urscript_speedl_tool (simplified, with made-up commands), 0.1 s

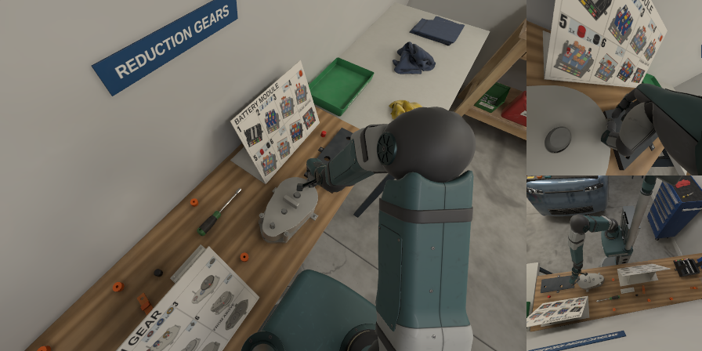R 174 766 444, 0 100 2, -4 -2 100, 4, tips 20 33 106, 18 59 109, 7 44 72. Base. Head 38 59. Camera 841, 0 86 51, 100 0 0

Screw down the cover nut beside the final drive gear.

speedl(in_tool([0.000, 0.000, 0.000, 0.00, 0.00, 0.00]), a=5)
rq_move(248)
set_thumb([-0.038, 0.011, -0.002])
set_index([0.031, -0.015, -0.004])
set_middle([0.000, 0.000, 0.000])
set_base([0.000, 0.000, 0.00])
set_head([0.00, 0.00])
